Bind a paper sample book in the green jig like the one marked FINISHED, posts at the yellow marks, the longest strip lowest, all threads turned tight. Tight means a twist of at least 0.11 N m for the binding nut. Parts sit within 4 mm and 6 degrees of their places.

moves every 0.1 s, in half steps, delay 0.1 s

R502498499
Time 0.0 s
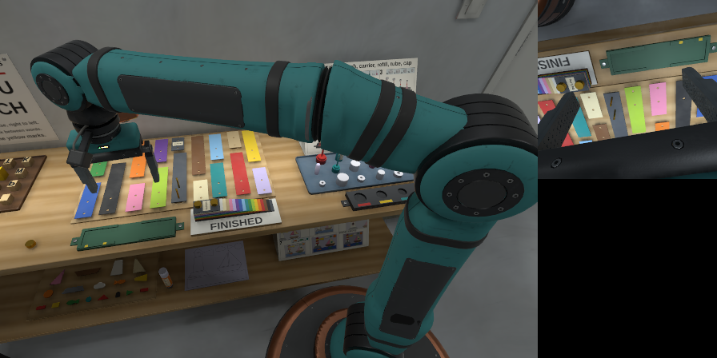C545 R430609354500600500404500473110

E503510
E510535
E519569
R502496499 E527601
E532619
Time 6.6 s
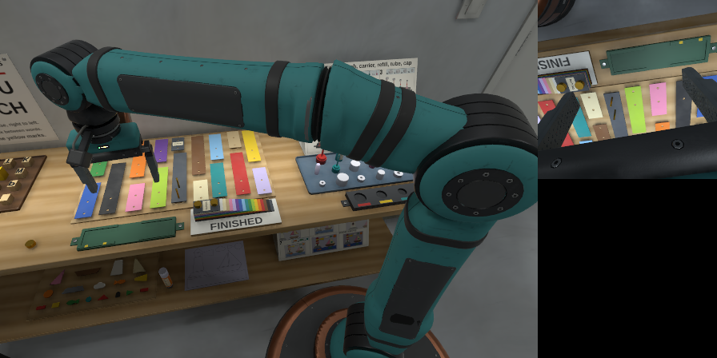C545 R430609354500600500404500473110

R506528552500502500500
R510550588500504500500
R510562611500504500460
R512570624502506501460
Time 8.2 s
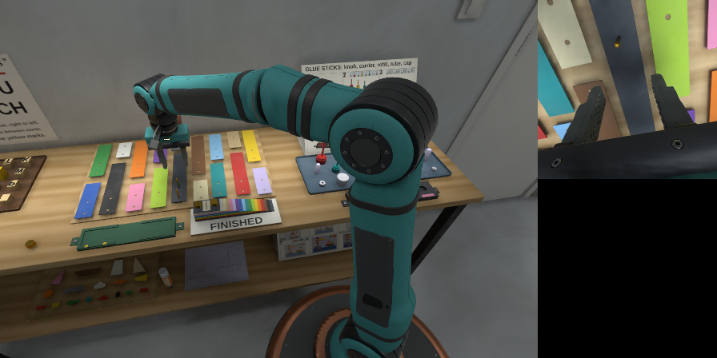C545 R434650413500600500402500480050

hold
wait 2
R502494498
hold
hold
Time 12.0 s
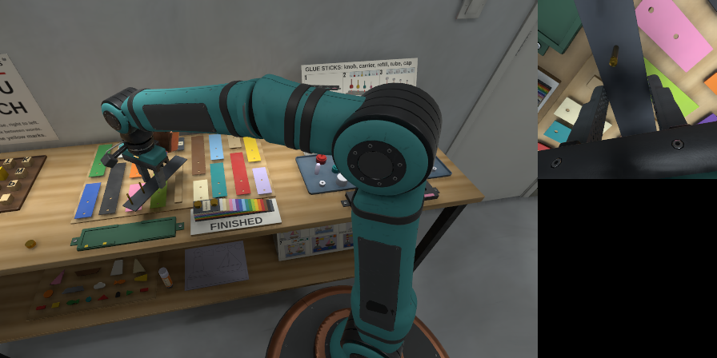C545 R423648390500600501412500548043

R445510385498598501500
R447532390498596501500
R451554397499588502500
R460568418500570500500
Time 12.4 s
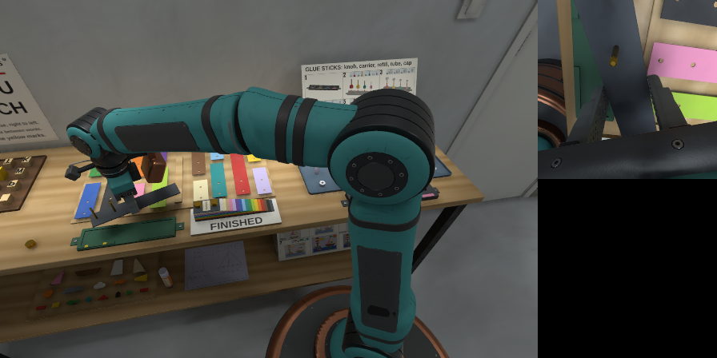C545 R413650371500600501452499588043

R472568441498550499500
R486546468497528501500
hold
R501504494500504502500
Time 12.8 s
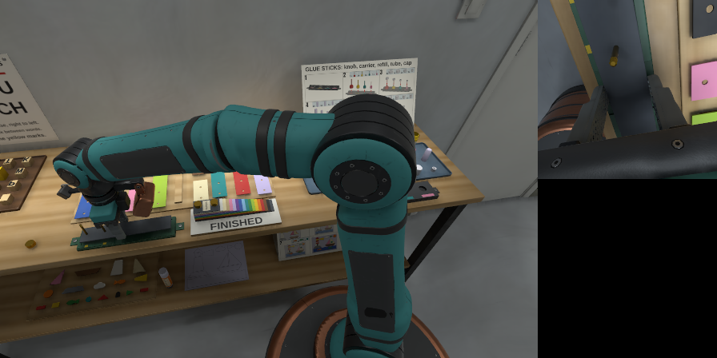C545 R408661361500600500479500598043

hold
R502498498
hold
R502502500
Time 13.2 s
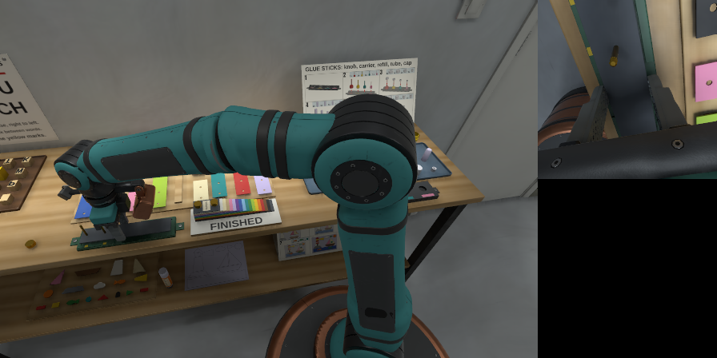C545 R408661361500600500480500598043

R502506500
R502510500
R502508498
R502506498
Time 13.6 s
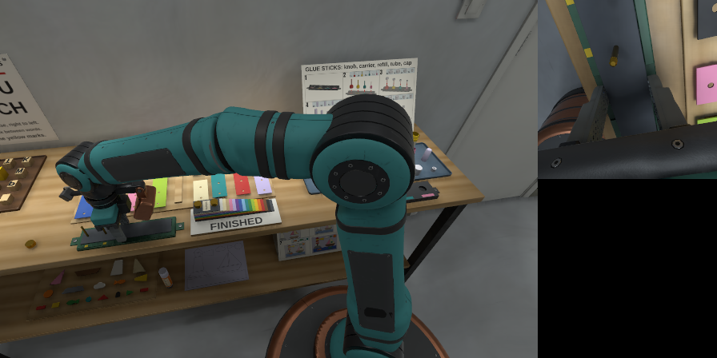C545 R408663361500600500480500598043

R502502498
hold
R500498498500500500510
R500498498500500500509
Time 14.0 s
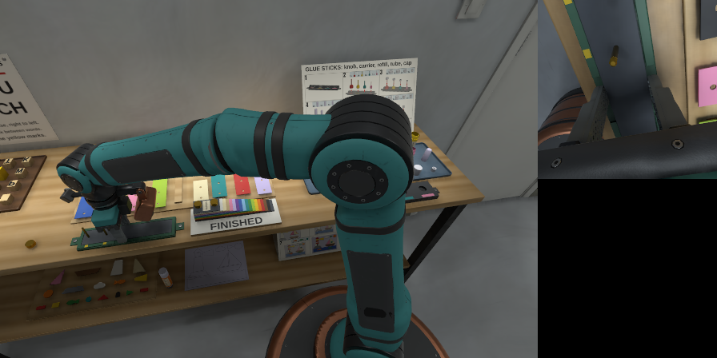C545 R409664361500600500480500598043

hold
hold
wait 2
R502480500
R502460498
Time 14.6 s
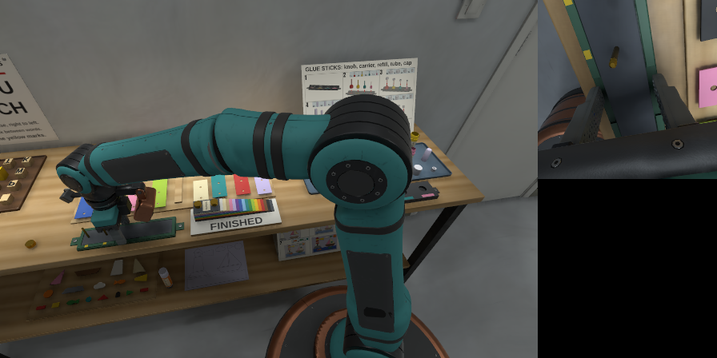C545 R408664361500600500480500598052

R502436498
R504424499
R502428498
R502438500
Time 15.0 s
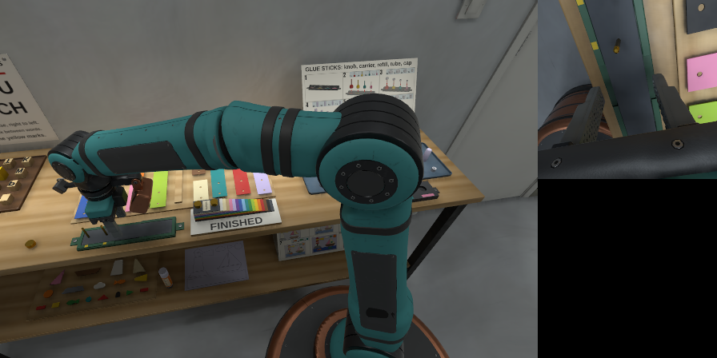C545 R408654361500600500480500598052

R502462498
hold
hold
R502496498
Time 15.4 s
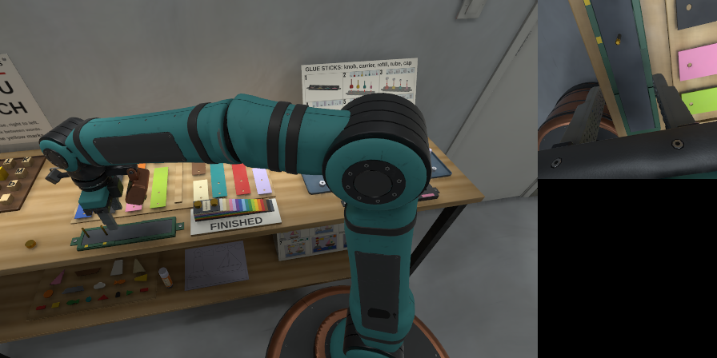C545 R408648361500600500480500598052

hold
R502500498
R502522498
R502548498500500498500
R504570499
R504574499500500498500
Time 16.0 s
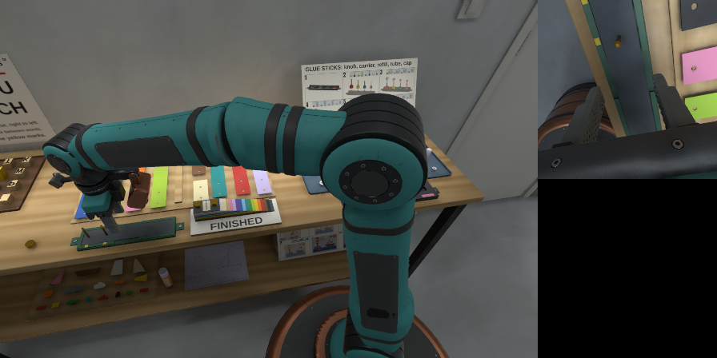C545 R409653361501600500480500598052

R504560499
R502542498
hold
R502508498502500500488
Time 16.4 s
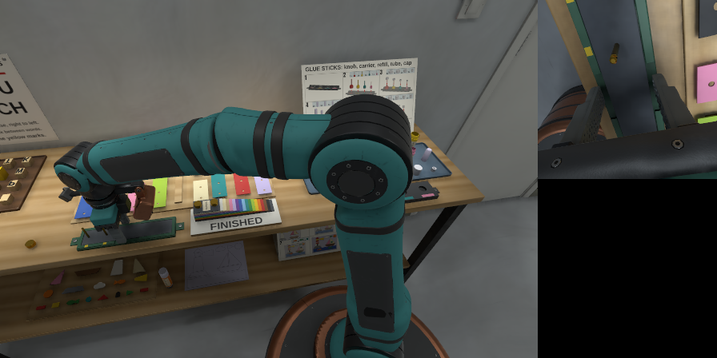C545 R409663361501600500480500598052

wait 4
R502496498500500500495
hold
hold
R502494498
R500490500
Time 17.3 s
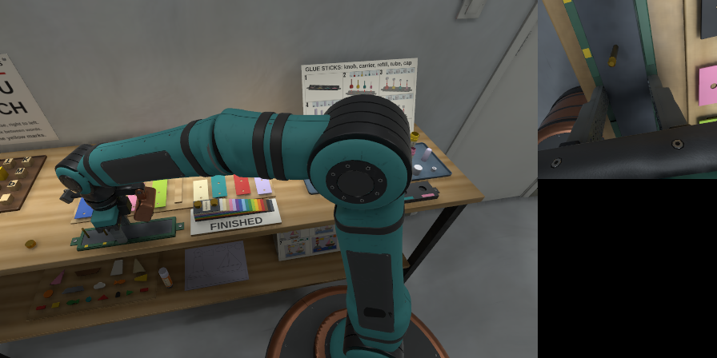C545 R409664361501600501480499598043

R500486500500500502500
R500484500
R500488498499500504500
hold
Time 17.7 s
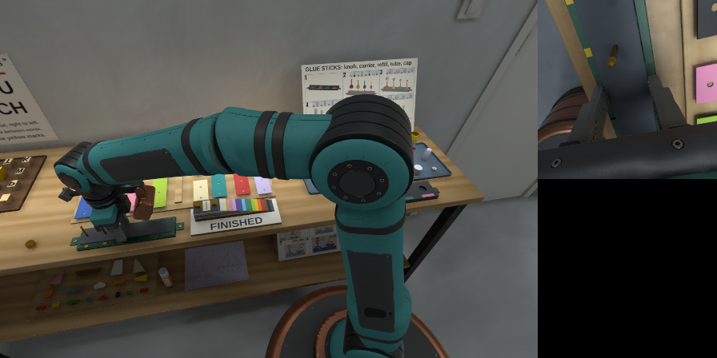C545 R408662361500600501480499598043

R502496498
hold
hold
R502498500498500498500
R502500500
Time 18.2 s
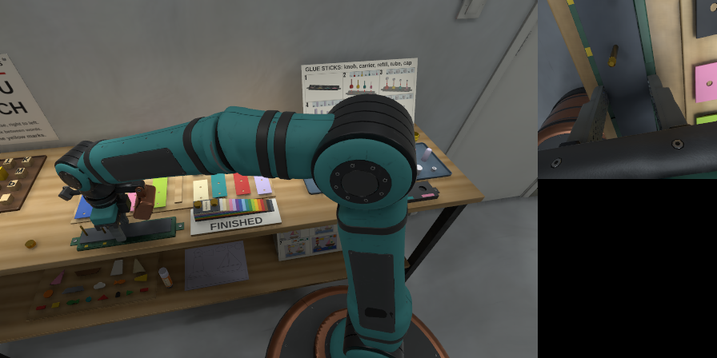C545 R409662361499600500480500598043

R502504500
R502506498
R502506498
hold
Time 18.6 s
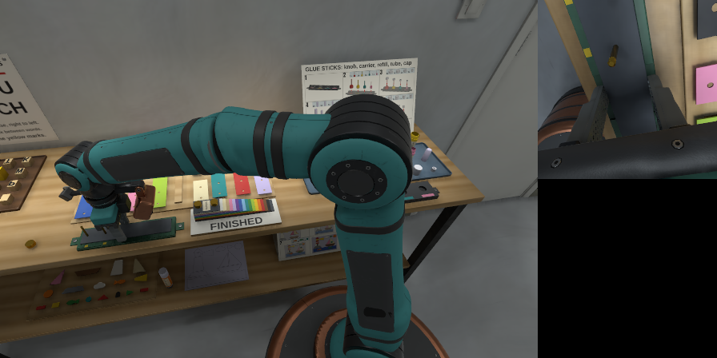C545 R408663361501600500480501598043

R502500498
R502498498500500500510
R502498498500500500509
hold
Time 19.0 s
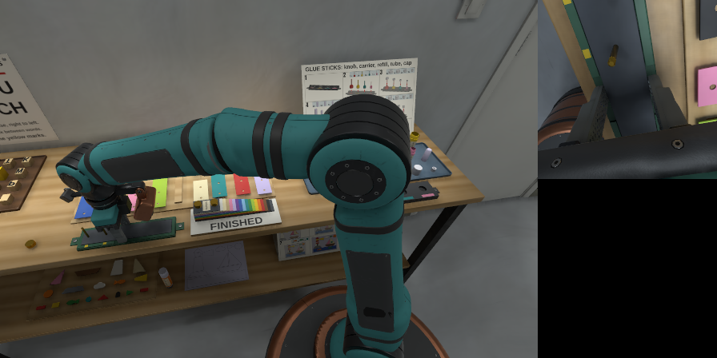C545 R409664361501600500480501598053

hold
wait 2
R502478498
R502460498
R502436498
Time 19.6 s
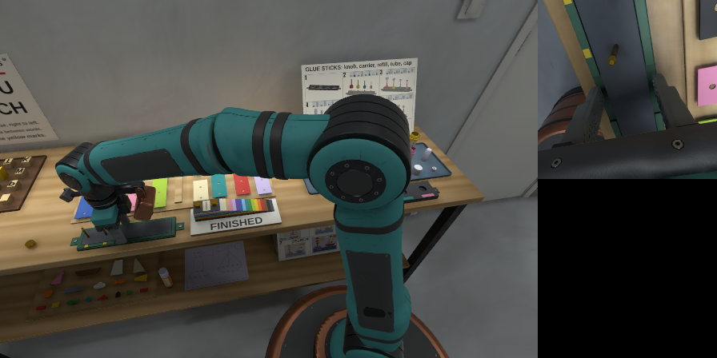C545 R409662361501600500480501598052

R502426500
R502428500
R500438500
R500462498
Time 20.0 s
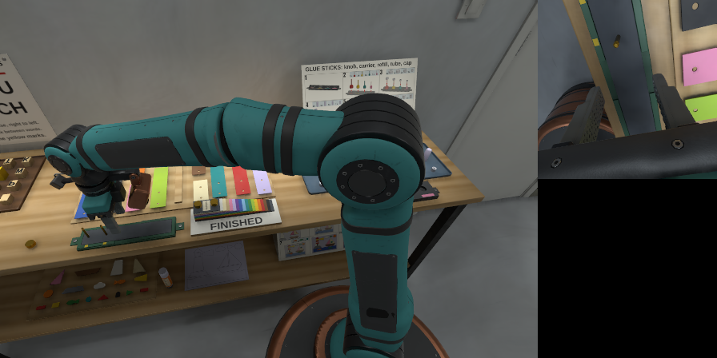C545 R409651361501600500480501598052

R502480498
hold
R502496498
hold
R502500498
R502522498
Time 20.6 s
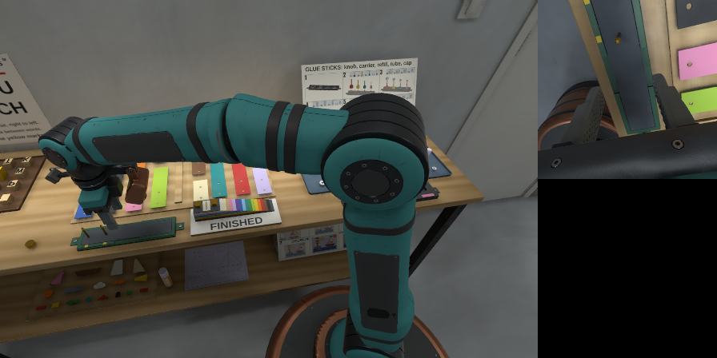C545 R409648361501600500480501598052

R502548498
R502570498500498498500
R502574498
R502560498
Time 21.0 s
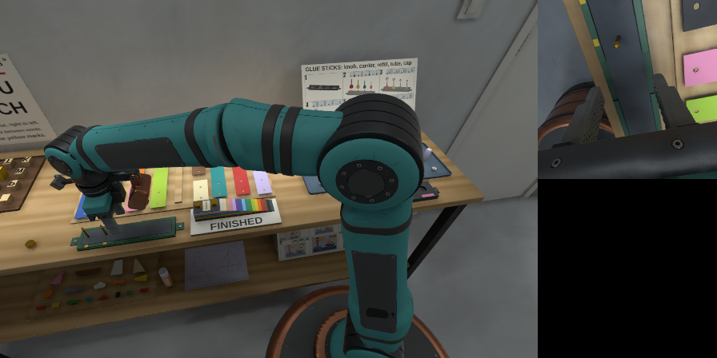C545 R409654361501600500480501598052

R502542498
R502520498502500500500
R502506498502500500488
hold
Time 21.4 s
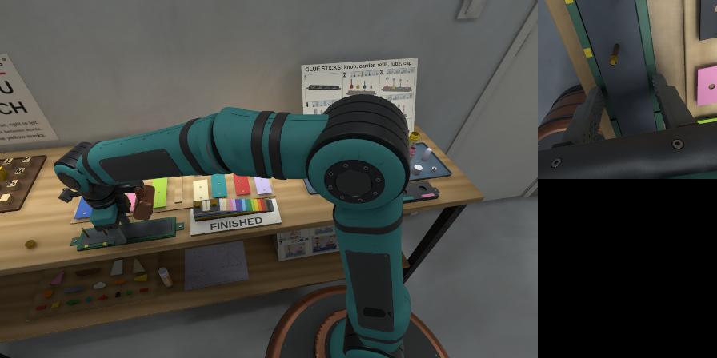C545 R409663361502600500480501598052

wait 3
R502496500500500500495
hold
hold
R502494498
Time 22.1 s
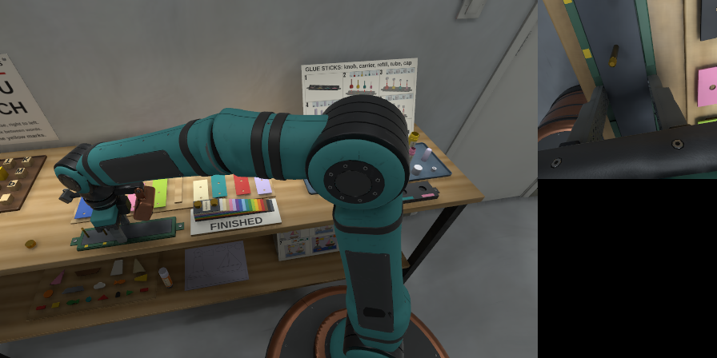C545 R409664361502600500480500598043

R502492498500500502500
R500488498
R500486498499502504500
hold
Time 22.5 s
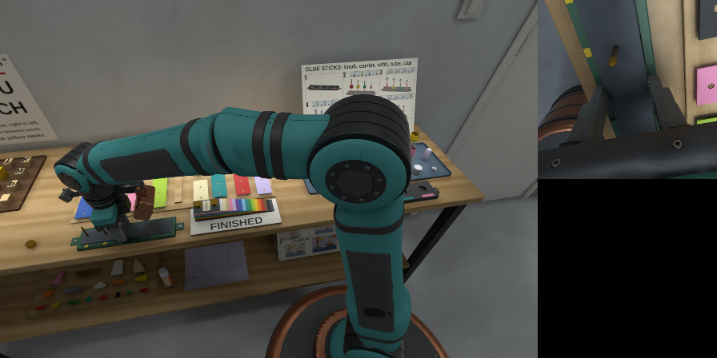C545 R408663361501600500480500598043

R502492498
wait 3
R502500500502498498500
R502504500
R502506498
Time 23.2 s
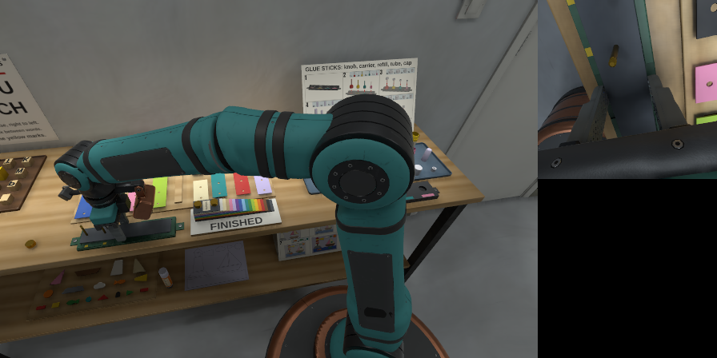C545 R408662361500600500480500598043

R502506498500500500500
hold
hold
R502498498500500500510
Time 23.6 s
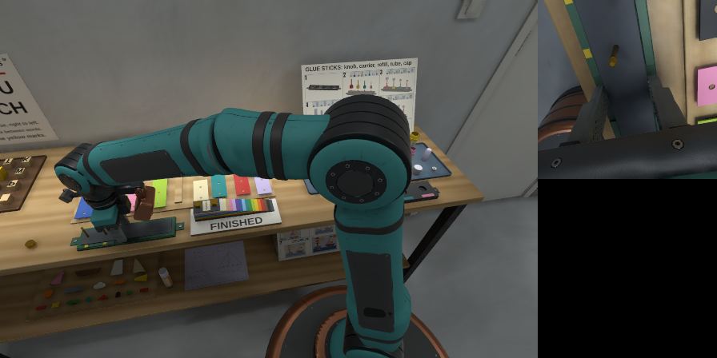C545 R408663361501600501480500598043

R502498498500500500509
hold
hold
hold
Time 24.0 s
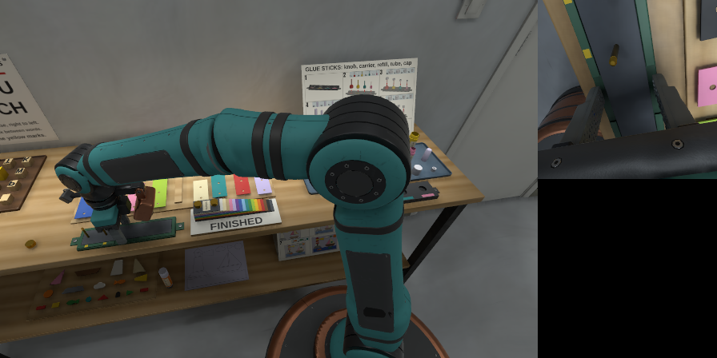C545 R409664361501600500480500598052

hold
R502478500
R502460500
R502436498
R502426498
R500428498
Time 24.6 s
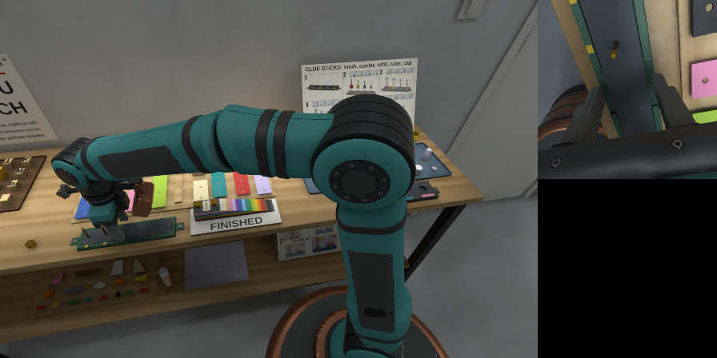C545 R409659361501600500480500598052

R500440498
R502462498
R502480498
hold
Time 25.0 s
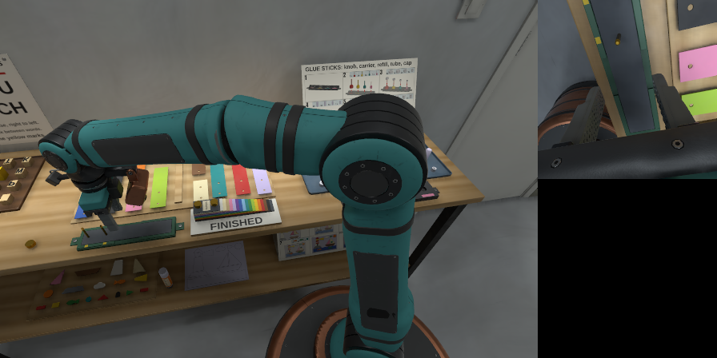C545 R408648361501600500480500598052

hold
hold
R496494509500484500500
R488492520500468500500
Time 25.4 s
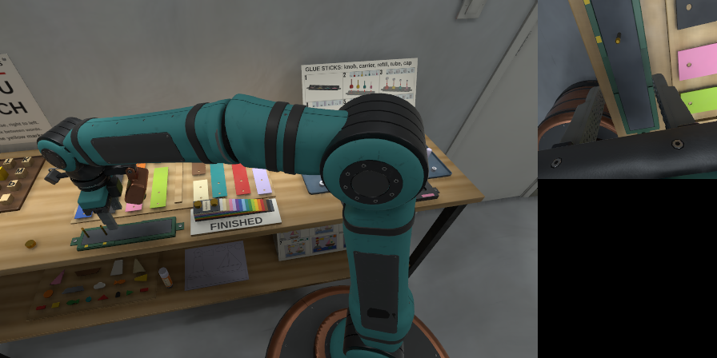C545 R408648361501600500480500598052

R478492536500444502500
R470492546499428502500
R465496553500416500500
R463496555500412500500
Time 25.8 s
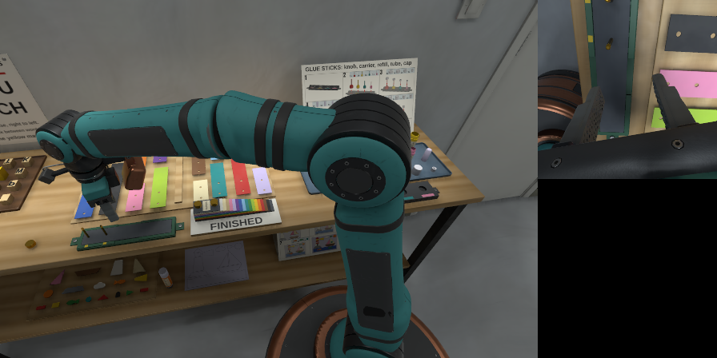C545 R404647367501600500449500586052

R462496554500410500500
R463498556501410501500
R462500558501410502500
R463508557501410502500
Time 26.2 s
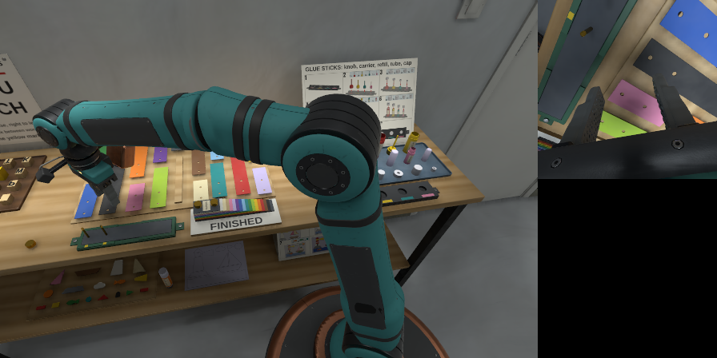C545 R397647377501600500412500548052

R462524557498412501500
R466540552498416501500
R471554543500430500500
R479556531500448502500
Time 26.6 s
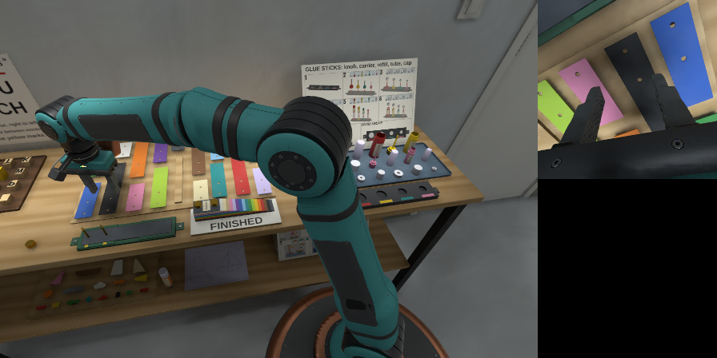C545 R391652387501600500400501498052

R491540517502470502500
hold
hold
hold
